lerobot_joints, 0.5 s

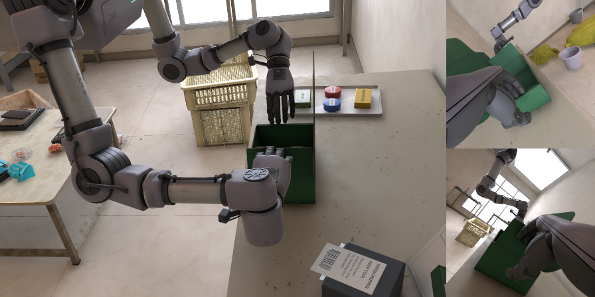R joints 11 20 84 101 -97 -86, 415 -162 909, -5 70 -72, -5 72 70, 69, tips 15 4 125, 24 87 125, 5 89 125, -15 89 121, -37 89 109. L joints 0 6 112 54 -99 -68, 390 151 888, 3 -19 -98, -10 98 -19, 43, tips 15 -18 124, 23 -76 126, 5 -76 125, -13 -76 122, -34 -76 109. Torso joints 532. Base. Camera 574 -929 1512, -26 80 -54, 96 23 -13
{"right_j1.pos": 10.7, "right_j2.pos": 19.9, "right_j3.pos": 83.5, "right_j4.pos": 101.2, "right_j5.pos": -96.6, "right_j6.pos": -86.4, "right_grip.pos": 72, "right_thumb_x.pos": 15.2, "right_thumb_y.pos": 4.2, "right_thumb_z.pos": 124.7, "right_index_x.pos": 24.2, "right_index_y.pos": 87.4, "right_index_z.pos": 125.5, "right_middle_x.pos": 5.0, "right_middle_y.pos": 88.8, "right_middle_z.pos": 125.2, "right_ring_x.pos": -14.5, "right_ring_y.pos": 88.7, "right_ring_z.pos": 121.4, "right_little_x.pos": -36.9, "right_little_y.pos": 89.2, "right_little_z.pos": 108.8, "left_j1.pos": 0.3, "left_j2.pos": 6.0, "left_j3.pos": 112.4, "left_j4.pos": 54.4, "left_j5.pos": -98.6, "left_j6.pos": -67.8, "left_grip.pos": 45, "left_thumb_x.pos": 15.2, "left_thumb_y.pos": -18.0, "left_thumb_z.pos": 124.0, "left_index_x.pos": 23.1, "left_index_y.pos": -75.7, "left_index_z.pos": 125.8, "left_middle_x.pos": 5.0, "left_middle_y.pos": -76.2, "left_middle_z.pos": 125.1, "left_ring_x.pos": -13.4, "left_ring_y.pos": -76.0, "left_ring_z.pos": 121.5, "left_little_x.pos": -34.1, "left_little_y.pos": -75.9, "left_little_z.pos": 109.1, "t1.pos": 532.1, "forward.pos": 0.0, "left.pos": 0.0, "turn_left.pos": 0.0}

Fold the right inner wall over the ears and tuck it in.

{"right_j1.pos": 15.8, "right_j2.pos": 15.1, "right_j3.pos": 61.2, "right_j4.pos": 114.8, "right_j5.pos": -103.2, "right_j6.pos": -99.5, "right_grip.pos": 69, "right_thumb_x.pos": 15.3, "right_thumb_y.pos": 6.6, "right_thumb_z.pos": 124.8, "right_index_x.pos": 23.8, "right_index_y.pos": 87.6, "right_index_z.pos": 125.4, "right_middle_x.pos": 5.0, "right_middle_y.pos": 88.2, "right_middle_z.pos": 125.1, "right_ring_x.pos": -14.6, "right_ring_y.pos": 88.3, "right_ring_z.pos": 121.4, "right_little_x.pos": -36.9, "right_little_y.pos": 88.2, "right_little_z.pos": 109.8, "left_j1.pos": 0.2, "left_j2.pos": 5.4, "left_j3.pos": 111.8, "left_j4.pos": 53.0, "left_j5.pos": -99.0, "left_j6.pos": -68.3, "left_grip.pos": 46, "left_thumb_x.pos": 15.3, "left_thumb_y.pos": -18.1, "left_thumb_z.pos": 124.0, "left_index_x.pos": 23.3, "left_index_y.pos": -75.6, "left_index_z.pos": 125.8, "left_middle_x.pos": 5.0, "left_middle_y.pos": -77.5, "left_middle_z.pos": 126.5, "left_ring_x.pos": -13.3, "left_ring_y.pos": -75.6, "left_ring_z.pos": 121.6, "left_little_x.pos": -33.9, "left_little_y.pos": -76.0, "left_little_z.pos": 109.1, "t1.pos": 531.7, "forward.pos": 0.0, "left.pos": -0.1, "turn_left.pos": 0.0}
